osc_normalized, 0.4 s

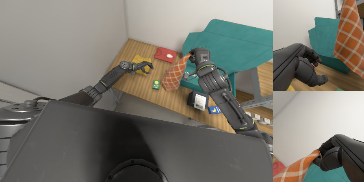R 511 -200 1181, 67 7 -74, 74 7 67, 0, tips 13 38 102, 17 48 105, 4 45 104, -11 42 102, -23 44 92. L 546 -16 967, -5 -75 -66, -73 48 -49, 32, tips 12 -17 104, 18 -62 105, 3 -62 105, -11 -62 102, -23 -64 92. Base. Camera 112 10 1538, 40 7 -91, 18 -98 0

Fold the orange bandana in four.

[0.039, 0.040, 0.144, 0.006, -0.062, 0.047, 1.00, 0.000, 0.000, 0.000, 0.000, 0.000, 0.000, 0.000, 0.000, 0.000, 0.000, 0.000, 0.000, 0.000, 0.000, 0.000, -0.053, -0.008, -0.002, -0.052, 0.034, -0.020, 0.13, 0.000, 0.001, 0.000, 0.000, 0.000, 0.000, 0.000, -0.006, 0.000, 0.000, -0.007, 0.000, 0.000, -0.006, 0.000, 0.000, 0.000, 0.000]
